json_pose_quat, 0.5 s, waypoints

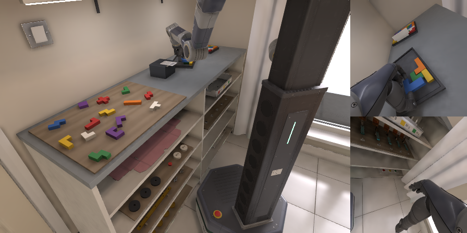R 220 -331 625, -1 0 -100, 100 1 -1, 96, tips 15 -12 123, 21 106 124, 4 106 125, -13 107 122, -28 104 102. L 623 198 905, -2 -1 -100, -89 45 1, 21, tips 17 -21 107, 17 -71 108, 6 -45 63, -10 -42 56, -22 -41 51. Base. Camera -620 503 1327, 81 -16 -56, -22 -98 -4
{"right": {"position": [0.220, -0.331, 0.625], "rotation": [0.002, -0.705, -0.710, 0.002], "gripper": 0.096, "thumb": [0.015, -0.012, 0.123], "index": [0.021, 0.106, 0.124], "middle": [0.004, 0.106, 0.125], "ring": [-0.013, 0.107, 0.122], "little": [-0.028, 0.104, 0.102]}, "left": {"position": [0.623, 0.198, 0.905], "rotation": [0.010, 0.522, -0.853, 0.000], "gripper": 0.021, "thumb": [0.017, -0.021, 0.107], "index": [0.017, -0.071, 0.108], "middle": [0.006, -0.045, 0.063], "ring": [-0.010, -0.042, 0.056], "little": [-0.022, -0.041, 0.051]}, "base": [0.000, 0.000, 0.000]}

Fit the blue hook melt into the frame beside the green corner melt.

{"left": {"position": [0.623, 0.198, 0.894], "rotation": [0.012, 0.525, -0.851, 0.005], "gripper": 0.006, "thumb": [0.016, -0.029, 0.104], "index": [0.018, -0.062, 0.105], "ring": [-0.010, -0.043, 0.055], "little": [-0.021, -0.041, 0.051]}}
